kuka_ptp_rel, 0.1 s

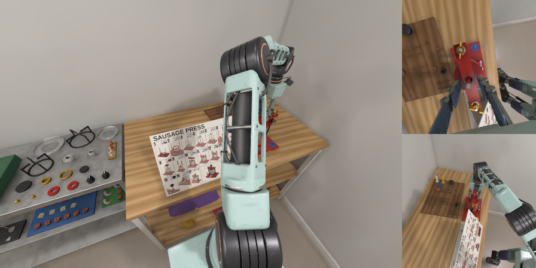R joints 19 45 -42 71 29 74 25, 465 -407 238, -1 -2 -100, -100 -8 1, 47. Torso joints 431. Base. Camera -3 105 710, 67 -25 -70, -36 -93 0

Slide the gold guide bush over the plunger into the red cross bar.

PTP_REL {A1 -1.48, A2 -1.16, A3 -0.07, A4 -0.17, A5 -1.03, A6 0.64, A7 0.09}
